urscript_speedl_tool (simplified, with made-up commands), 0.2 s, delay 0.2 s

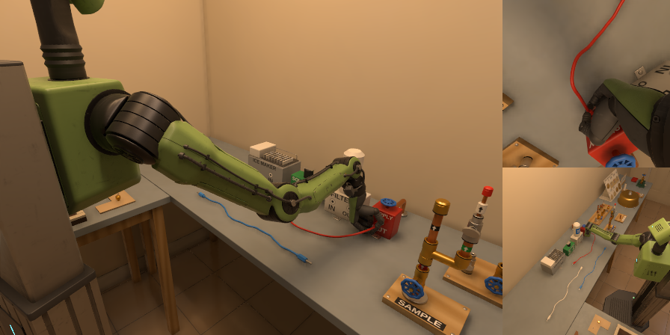R 396 525 732, 81 45 -38, -33 88 35, 0, tips 20 40 102, 19 54 104, 7 45 63, -10 42 56. Base. Camera 567, 0 40 92, 100 0 0

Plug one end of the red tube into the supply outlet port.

speedl(in_tool([-0.008, 0.001, -0.004, -0.01, -0.03, 0.02]), a=5)
rq_move(255)
set_thumb([0.000, 0.000, 0.000])
set_index([0.000, 0.000, 0.000])
set_middle([0.000, 0.000, 0.000])
set_ring([0.000, 0.000, 0.000])
set_base([-0.001, 0.000, 0.00])
